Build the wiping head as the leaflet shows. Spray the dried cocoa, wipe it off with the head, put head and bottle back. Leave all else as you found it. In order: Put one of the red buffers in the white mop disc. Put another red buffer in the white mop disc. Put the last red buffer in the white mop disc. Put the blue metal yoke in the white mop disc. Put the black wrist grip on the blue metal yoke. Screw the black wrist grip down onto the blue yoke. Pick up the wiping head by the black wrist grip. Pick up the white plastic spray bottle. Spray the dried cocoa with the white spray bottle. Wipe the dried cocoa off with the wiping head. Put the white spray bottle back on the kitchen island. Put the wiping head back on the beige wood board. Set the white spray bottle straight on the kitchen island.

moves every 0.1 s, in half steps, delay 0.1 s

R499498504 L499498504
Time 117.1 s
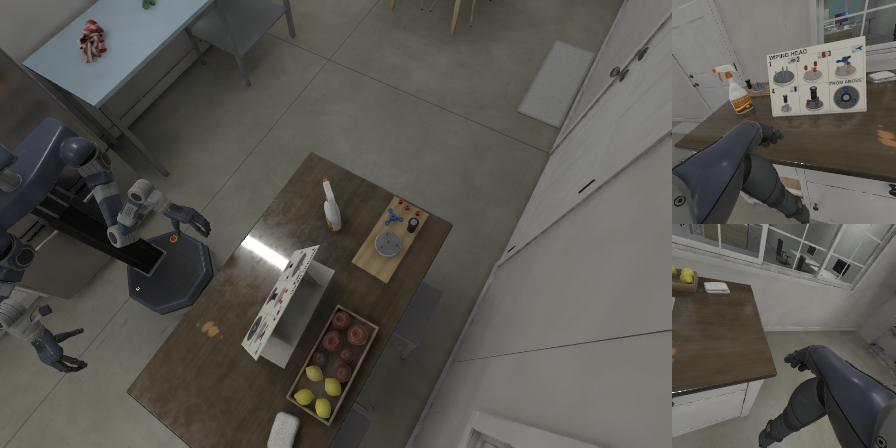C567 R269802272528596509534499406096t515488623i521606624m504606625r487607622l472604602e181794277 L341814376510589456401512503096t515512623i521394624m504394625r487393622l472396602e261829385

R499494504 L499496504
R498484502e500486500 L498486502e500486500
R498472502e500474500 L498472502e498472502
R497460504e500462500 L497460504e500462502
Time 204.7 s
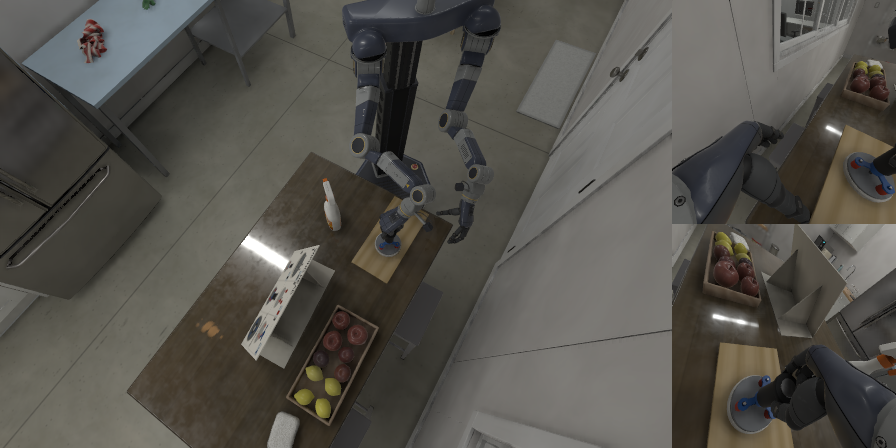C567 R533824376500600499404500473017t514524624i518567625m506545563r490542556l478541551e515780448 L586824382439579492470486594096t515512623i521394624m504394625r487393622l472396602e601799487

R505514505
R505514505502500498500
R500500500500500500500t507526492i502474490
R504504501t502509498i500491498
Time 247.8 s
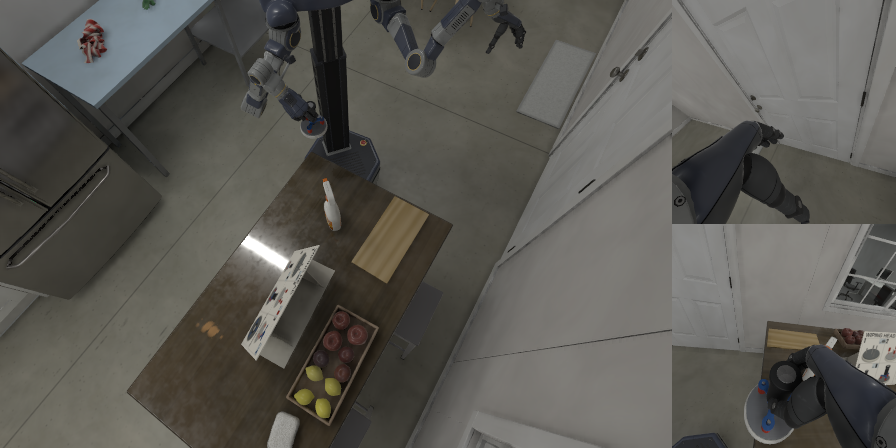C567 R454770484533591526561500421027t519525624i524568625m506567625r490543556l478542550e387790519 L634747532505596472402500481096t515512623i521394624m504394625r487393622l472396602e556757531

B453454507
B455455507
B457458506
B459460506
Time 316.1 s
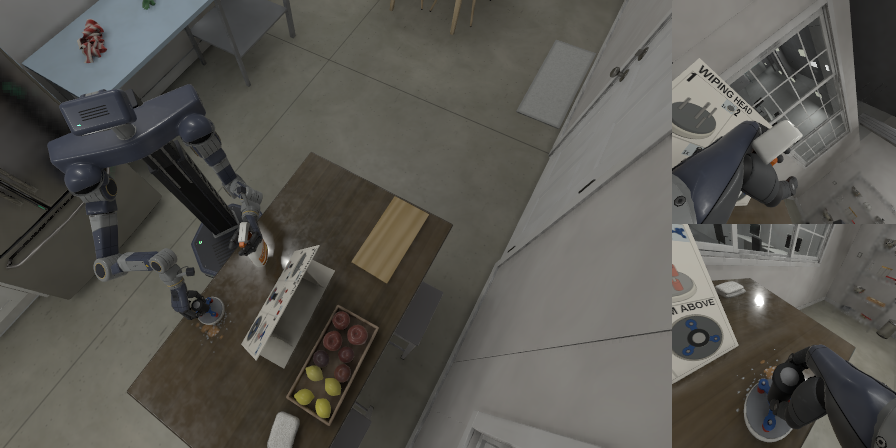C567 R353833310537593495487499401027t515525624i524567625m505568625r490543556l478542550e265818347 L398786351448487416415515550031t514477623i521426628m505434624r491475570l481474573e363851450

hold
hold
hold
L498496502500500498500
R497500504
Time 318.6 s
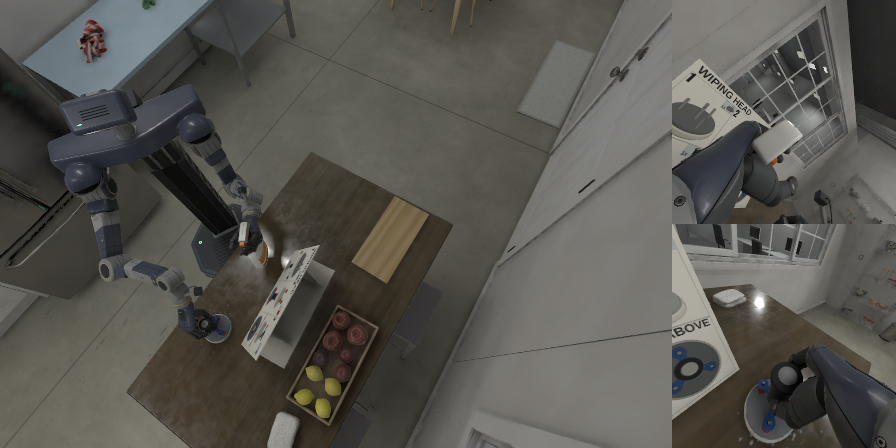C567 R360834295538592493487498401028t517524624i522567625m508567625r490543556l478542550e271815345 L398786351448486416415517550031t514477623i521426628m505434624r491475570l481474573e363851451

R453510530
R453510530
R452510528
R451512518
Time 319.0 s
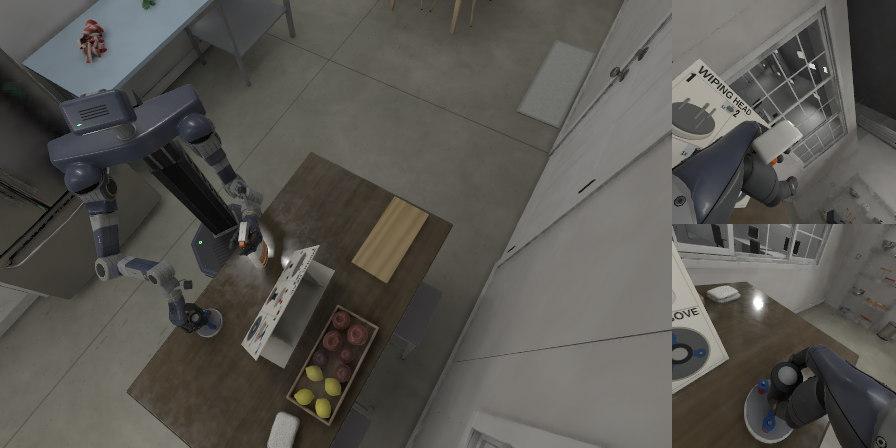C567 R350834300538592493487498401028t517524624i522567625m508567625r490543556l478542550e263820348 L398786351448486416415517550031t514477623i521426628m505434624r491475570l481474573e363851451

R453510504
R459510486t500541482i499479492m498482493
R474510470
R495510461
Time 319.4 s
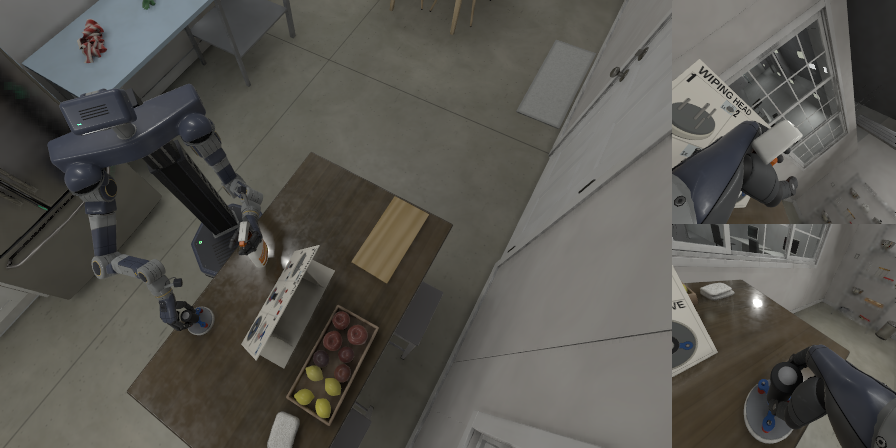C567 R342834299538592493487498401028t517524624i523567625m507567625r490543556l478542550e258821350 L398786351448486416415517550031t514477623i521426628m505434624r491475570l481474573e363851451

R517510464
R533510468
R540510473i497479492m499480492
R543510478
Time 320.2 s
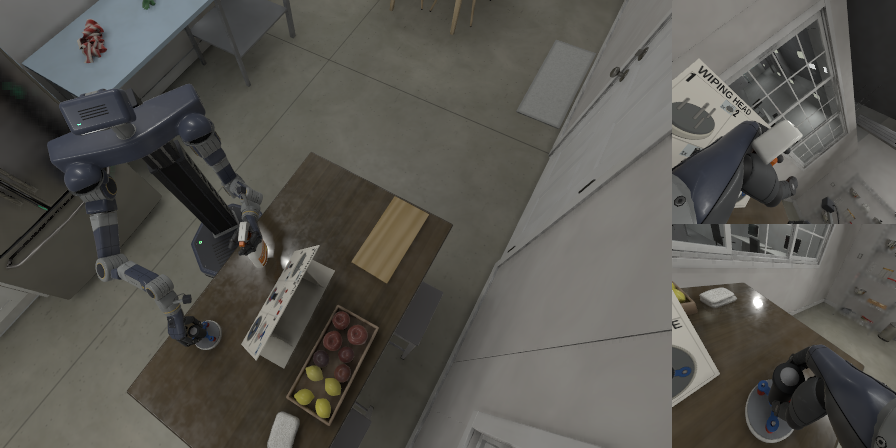C567 R356834286537593494487499401027t512525624i523567625m506568626r490543556l478542550e273813345 L398786351448486416415517550031t514477623i521426628m505434624r491475570l481474573e363851451

R537510483
R526510489
R511510495
hold
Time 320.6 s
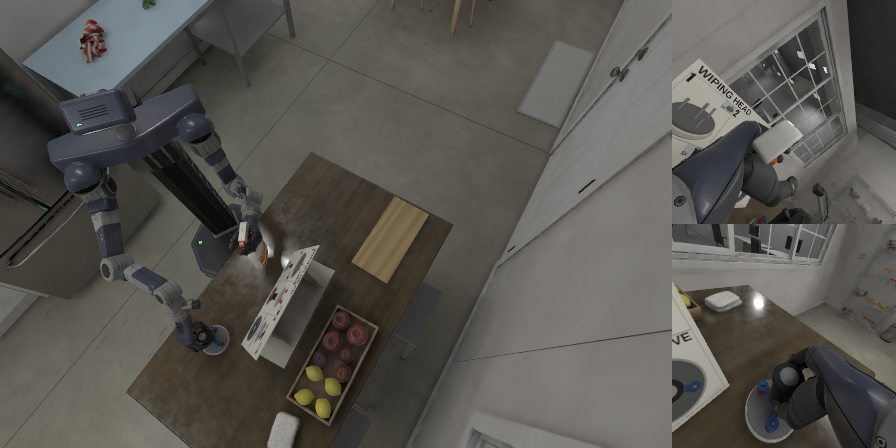C567 R363834282537593494487499401028t513525624i523567625m506568625r490543556l478542550e278810344 L398786351448486416415517550031t514477623i521426628m505434624r491475570l481474573e363851451

hold
R497480504
R495460507
R485436518498494500500t507541482m499480491
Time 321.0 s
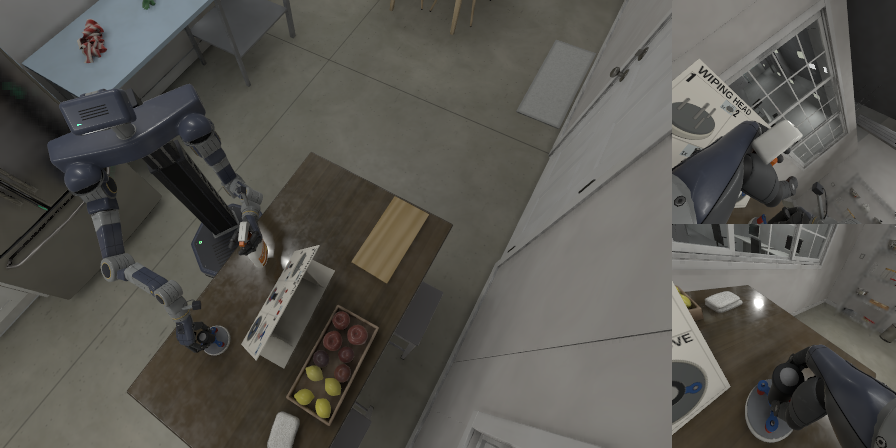C567 R363831282537593494487499401028t513525624i523567625m506568625r490543556l478542550e278808343 L398786351448486416415516550031t514477623i521426628m505434624r491475570l481474573e363851451

R463428535498488500500
R438442556500482498500e440510496
R422468570500476500500e422528508
R417482573500472500500e421536517
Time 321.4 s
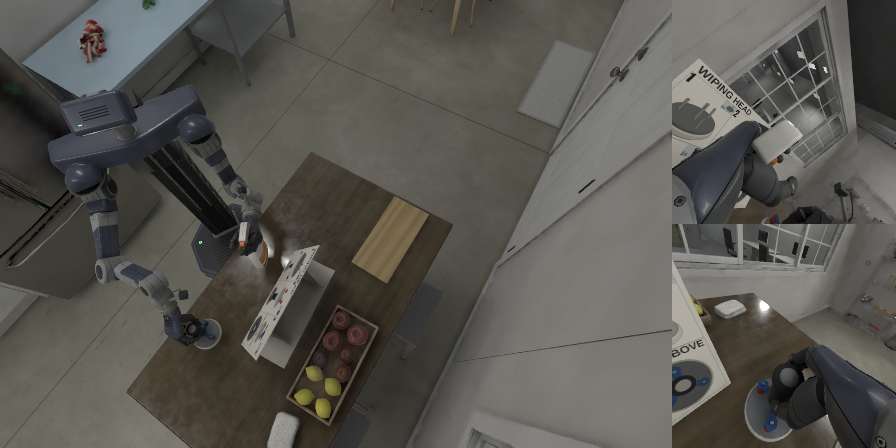C567 R353819291538593497497498400028t514525624i523567625m506568625r490543556l478542550e266811343 L398786351448486416415517550031t514477623i521426628m505434624r491475570l481474573e363851451

R417484573502472500500e424536524
R419484576502472500500e430532527
R419482578502472500500e433528531
R417480577502472502500e437526534
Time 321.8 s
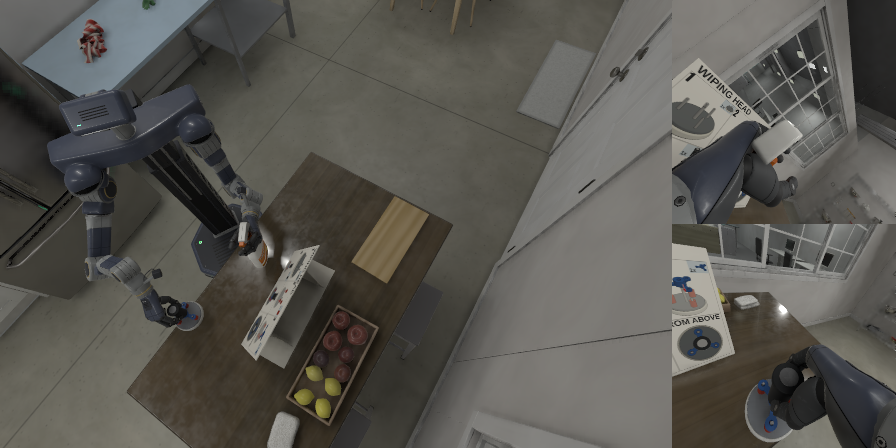C567 R335816307537593505518498402028t514525624i523567625m506568625r490543556l478542550e250819349 L398786351448486416415517550031t514477623i521426628m505434624r491475570l481474573e363851451

R419480576500472502500e443522535
R423482572500474500500e446520537
R428484567502476500500e453518536
R438486558502478500500e463514531
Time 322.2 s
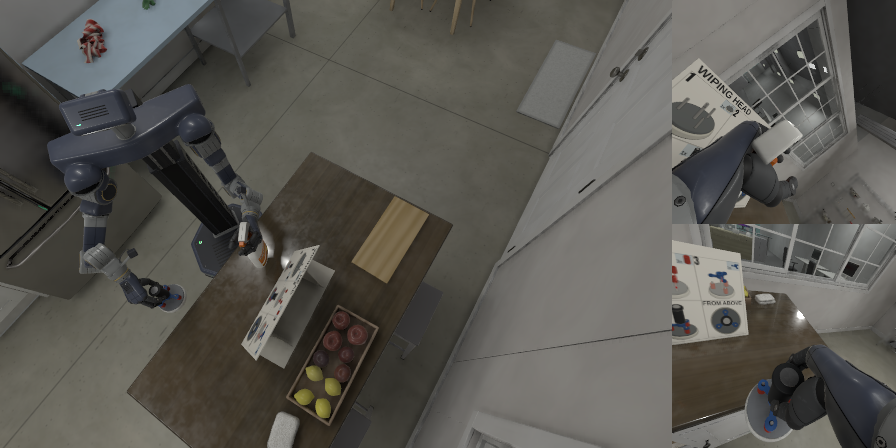C567 R318812323535593512537498407028t514525624i523567625m506568625r490543556l478542550e238824358 L398786351448486416415517550031t514477623i521426628m505434624r491475570l481474573e363850451

R449488550502480500500e470510526
R458490541502484500500
R470492530502488500500
R483494518
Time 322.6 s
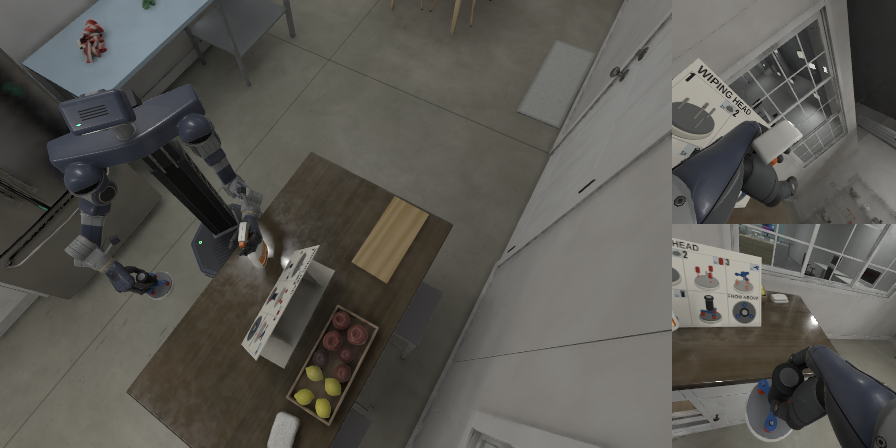C567 R307810333533593517549498413028t514525624i523567625m506568625r490543556l478542550e232826363 L398786351448486416415517550031t514477623i521426628m505434624r491475570l481474573e363850451

hold
hold
hold
hold
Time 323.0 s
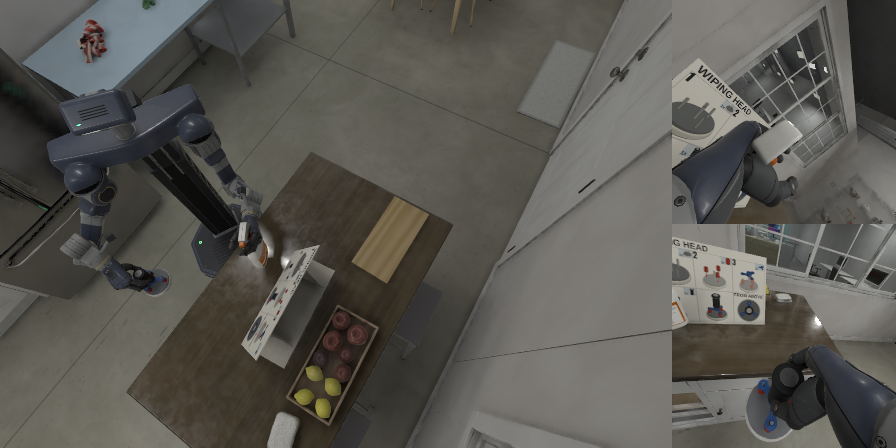C567 R306810334533593518550499413028t514525624i523567625m506568625r490543556l478542550e232826363 L398786351448486416415517550031t514477623i521426628m505434624r491475570l481474573e363850451

hold
B499501499
B497502497
B493504494
B489507490
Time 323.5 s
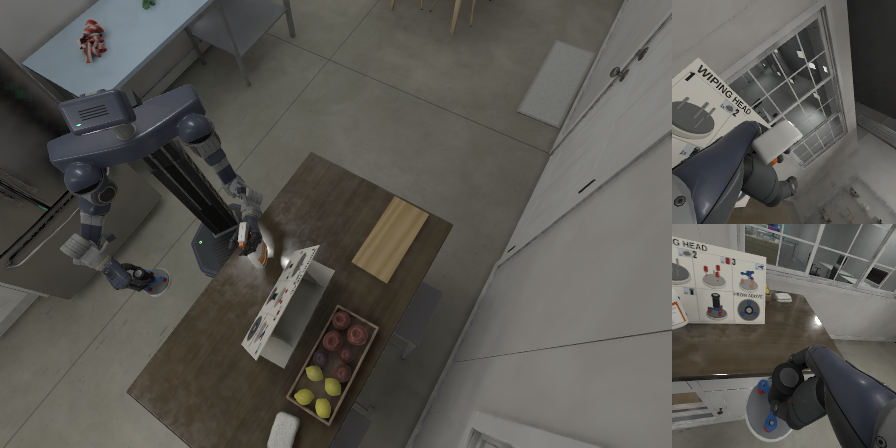C567 R305810335533593518550499413028t514525624i523567625m506568625r490543556l478542550e231826366 L397786351447486416415517550031t514477623i521426628m505434624r491475570l481474573e363850452

B485510487
B482513483
Rt507541482m500480491 B479515480
L501498504 B476517477
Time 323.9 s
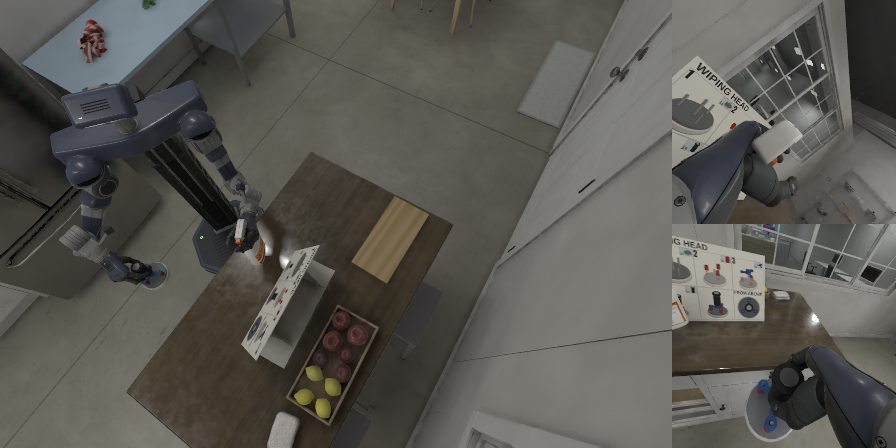C567 R301810344534593516546499411028t514525624i523567625m506568625r490543556l478542550e228826379 L393786356444486419418517554031t514477623i521426628m505434624r491475570l481474573e364850458

B472519474
B469522471
B466524468
B463526466
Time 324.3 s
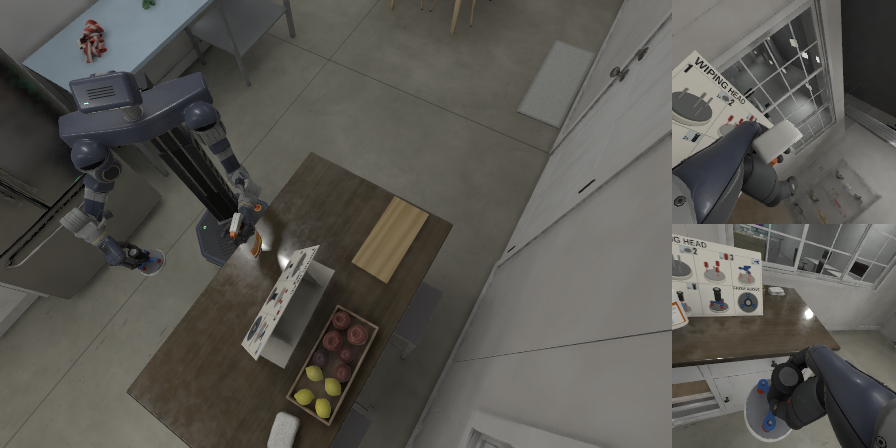C567 R294810359535593513538499407028t516524624i523567625m507567625r490543556l478542550e225826402 L387786363437486424423517561031t514477623i521426628m505434624r491475570l481474573e367851469

B461528463
B458530460
B456532458
B453534456
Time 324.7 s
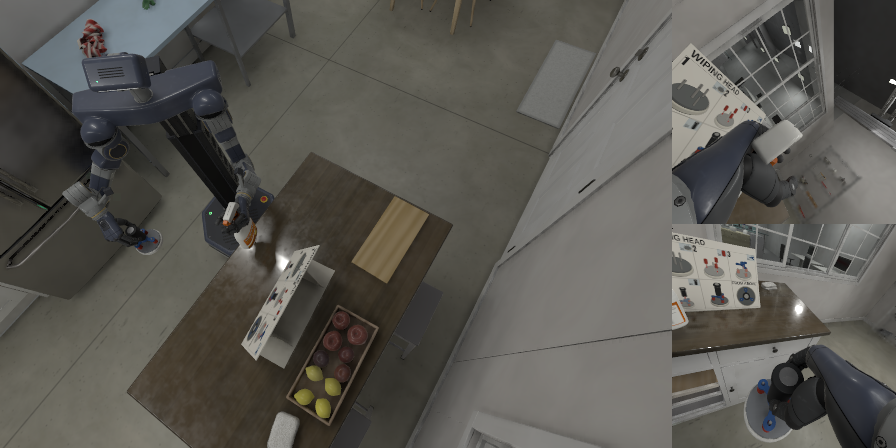C567 R287810383537593509527499404028t516524624i523567625m507567625r490543556l478542550e223826434 L380786376428486432430517570031t514477623i521426628m505434624r491475570l481474573e372851483

B451536454
B449537452
B448538450
B446540448
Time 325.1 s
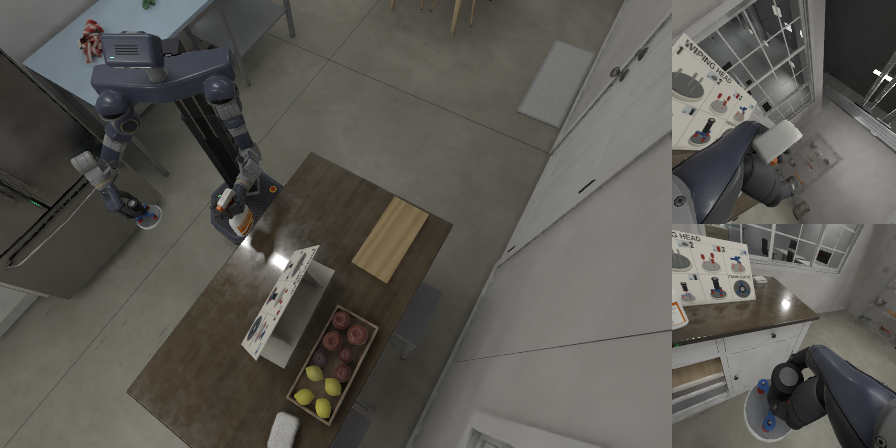C567 R282810412537593504512499401028t516524624i523567625m507567625r490543556l478542550e226826473 L373786392419486443441517579031t514477623i521426628m505434624r491475570l481474573e381850500

B445541447
B444542447
B443542446
B442543444
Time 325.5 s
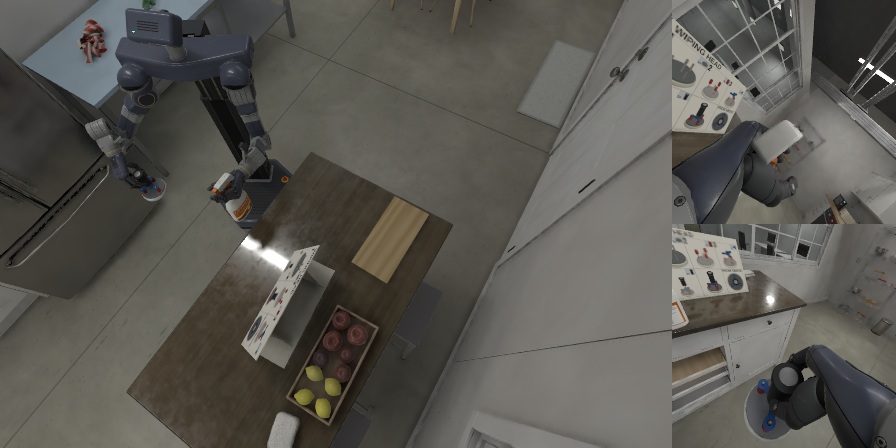C567 R282810446538593497496499400028t516524624i523567625m507567625r490543556l478542550e237826516 L368786411411486457455517588031t514477623i521426628m505434624r491475570l481474573e394850516

B441544444
B441544444
R504496503t504541482 B441544443
B441544443
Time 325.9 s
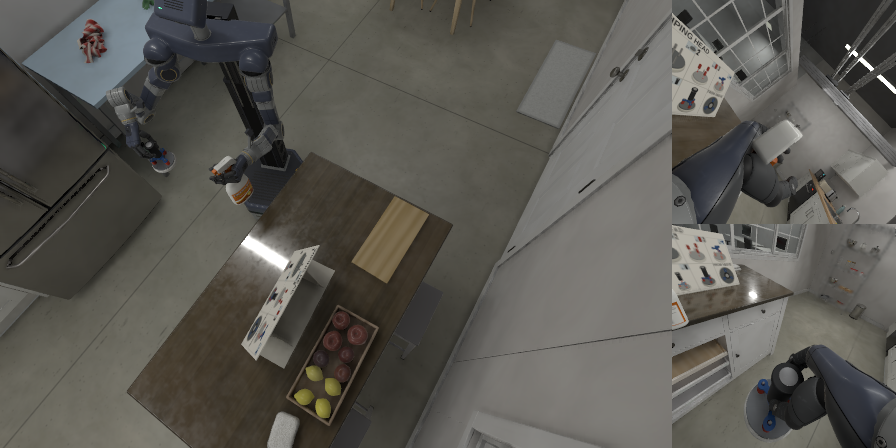C567 R288810482537593491478499402028t516524624i523567625m507567625r490543556l478542550e256826558 L366786432405486473471517594031t514477623i521426628m505434624r491475570l481474573e411850531

B442543444
B442543445
B442543445
B443542446
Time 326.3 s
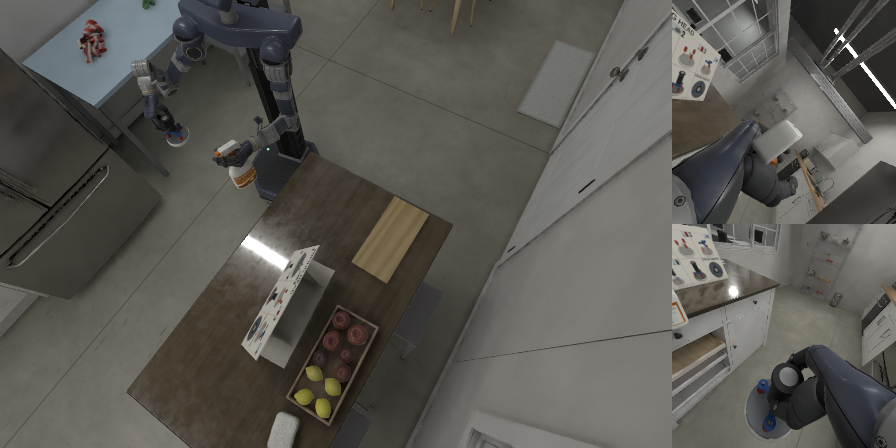C567 R299810516534593485462499408028t516524624i523567625m507567625r490543556l478542550e281826596 L368786453401486490488517598031t514477623i521426628m505434624r491475570l481474573e429850543

B445541447
B446540448
B448539450
B449537452
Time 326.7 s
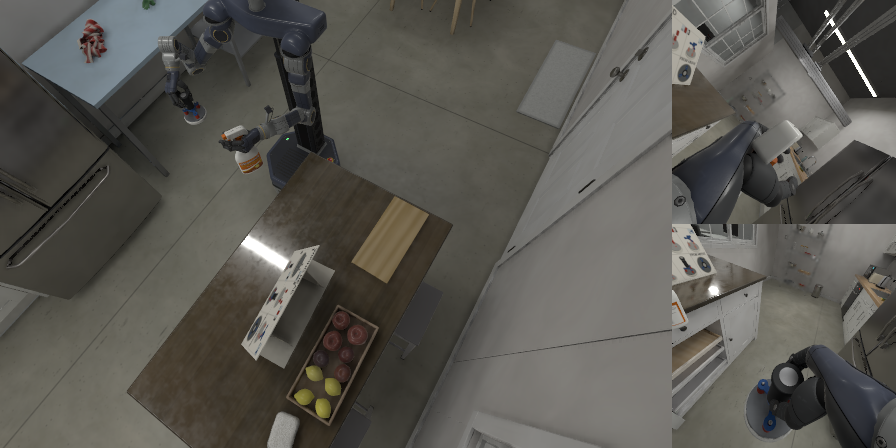C567 R316810545531593479447499415028t516524624i523567625m507567625r490543556l478542550e311826627 L374786472401486507504517599031t514477623i521426628m505434624r491475570l481474573e448850550

B451535453
B453534455
B455533457
B457531460
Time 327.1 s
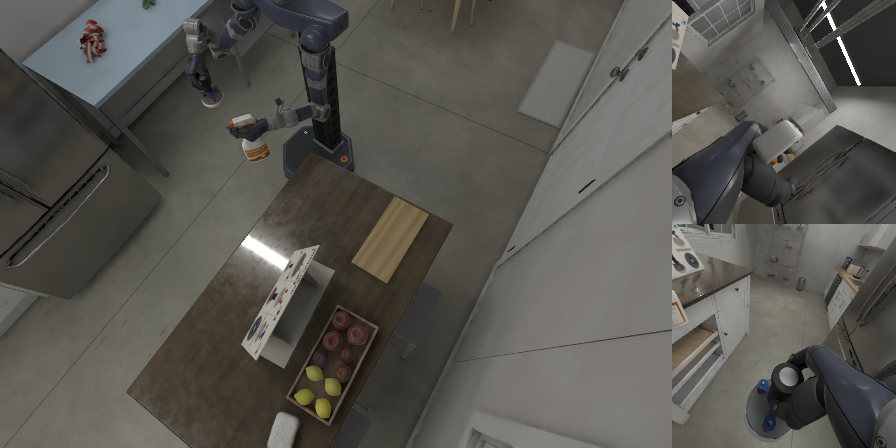C567 R334810569528593475435499424028t516524624i523567625m507567625r490543556l478542550e340826650 L381786488403486521518517597031t514477623i521426628m505434624r491475570l481474573e465850555

B460529463
B463527465
B466524467
B468522470
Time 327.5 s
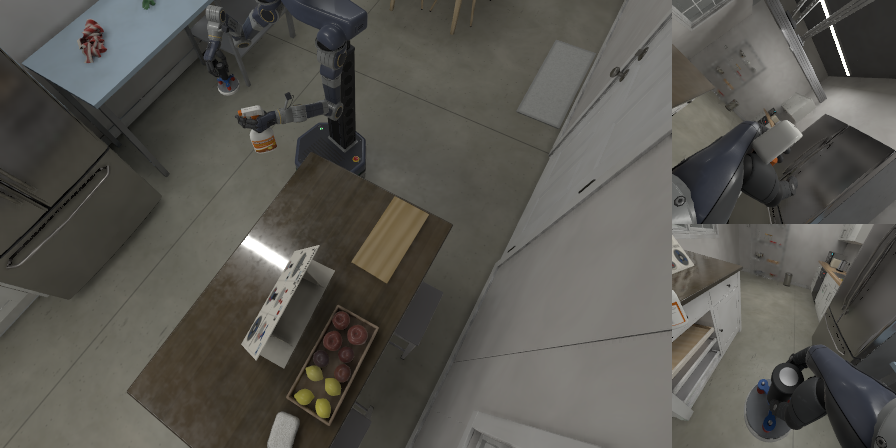C567 R351810585525593472427499432028t516524624i523567625m507567625r490543556l478542550e365826665 L388786499406486532529517594031t514477623i521426628m505434624r491475570l481474573e479850556

B471520473
B475518476
B478515480
B481512483
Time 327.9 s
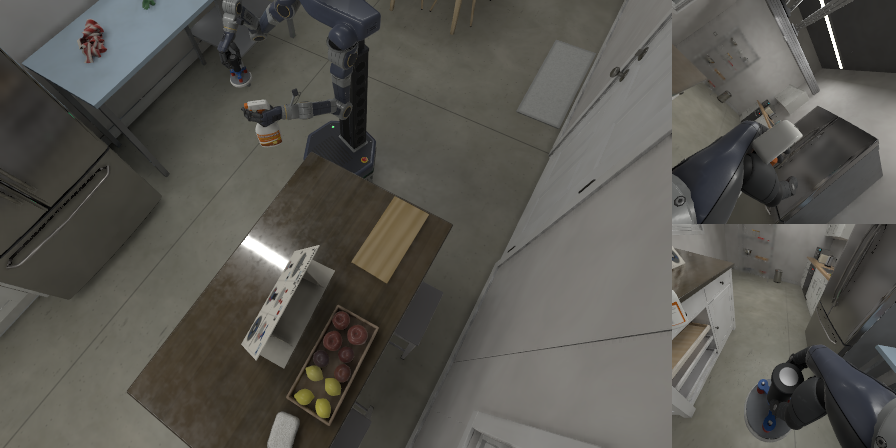C567 R364810595523593470422499438028t516524624i523567625m507567625r490543556l478542550e383826673 L394786507409486539537517592031t514477623i521426628m505434624r491475570l481474573e488850556

B485510486
B489508489
B492506493
B496503496
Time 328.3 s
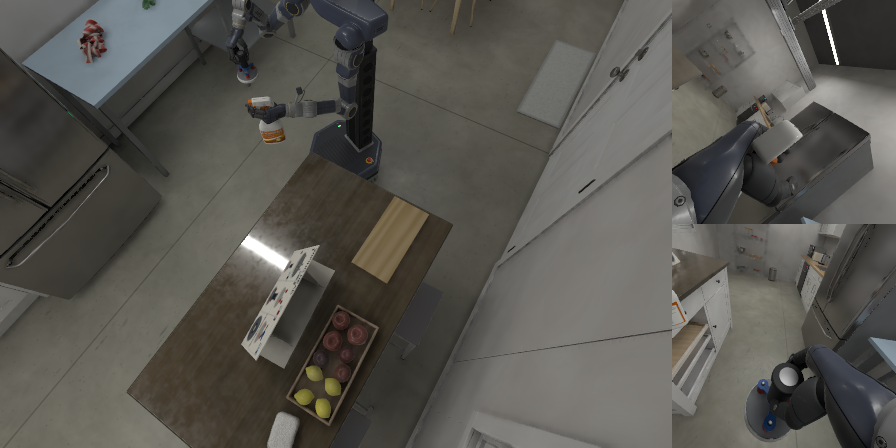C567 R370810600521593469419499441028t516524624i523567625m507567625r490543556l478542550e392826677 L397786511411486543540517590031t514477623i521426628m505434624r491475570l481474573e493850556

B499502499
Rt503541482i498480492 B499506502
B498514504
B497522505
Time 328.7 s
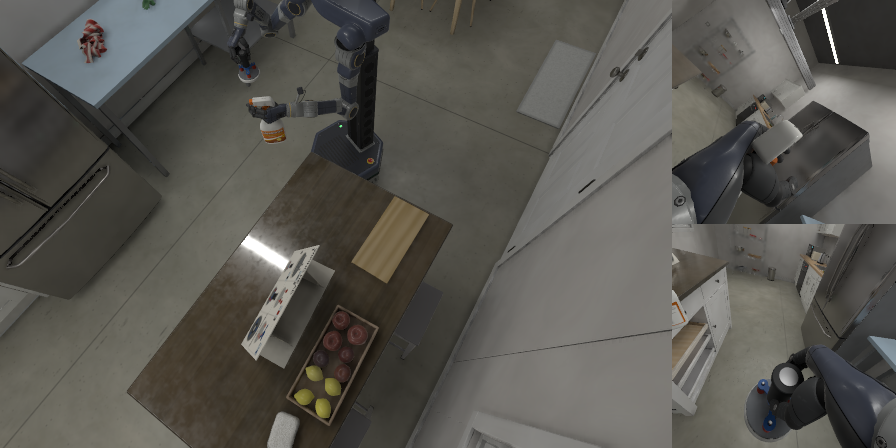C567 R371811599522593469419499441028t515525624i523567625m507567625r490543556l478542550e394826674 L398786510411486543540517590031t514477623i521426628m505434624r491475570l481474573e495850554

B495530507
L511498493498500498500 B493537510
B493544512
B492549513
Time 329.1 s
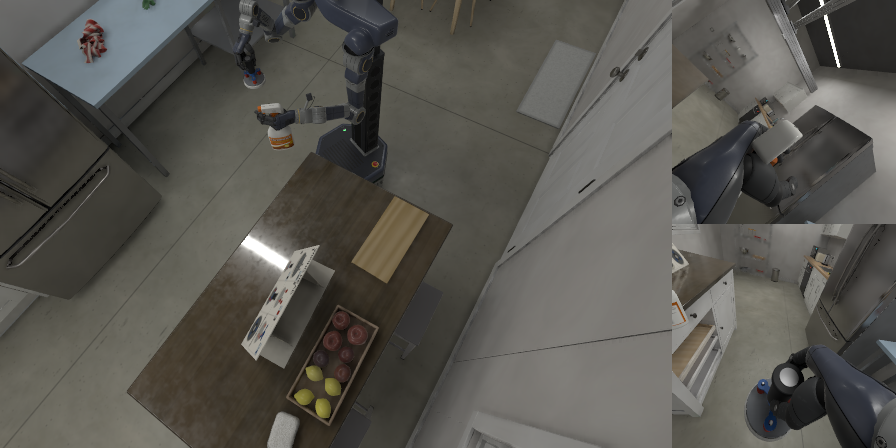C567 R383810585522593470421499439028t515525624i523567625m507568625r490543556l478542550e403826660 L412786497410486540538517591031t514477623i521426628m505434624r491475570l481474573e508851543

B491554513
B490558515
B490562516
B489565517
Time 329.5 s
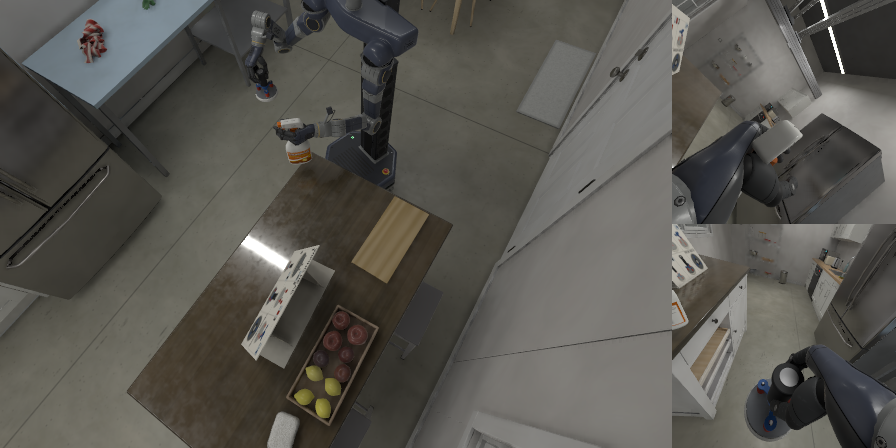C567 R401810563524593471424499435028t515525624i523567625m507568625r490543556l478542550e419826637 L434786475408486536534517593031t514477623i521426628m505434624r491475570l481474573e530851525

B489568517
B489568517
B489568517
B488567518
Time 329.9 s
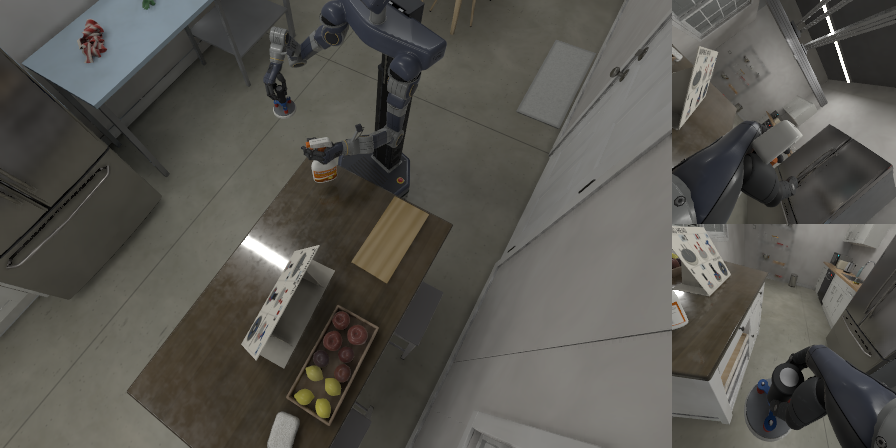C567 R426810535525593472427499431028t515525624i523567625m507568625r490543556l478542550e440826611 L463786450406486532529517594031t514477623i521426628m505434624r491475570l481474573e556850505

B489566517
L503494505498500498500 B489563516
B490560515
B491555515
